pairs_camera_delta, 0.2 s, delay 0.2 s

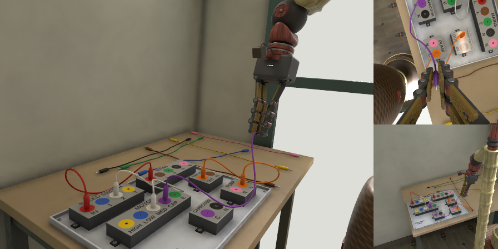R 182 8 671, -24 97 4, -67 -19 72, 9. Camera 316, 6 -97 -22

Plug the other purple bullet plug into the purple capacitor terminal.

position x=-70 y=+14 z=-89 rotation rx=-10.4 ry=-7.5 rz=+9.2 grip=-9
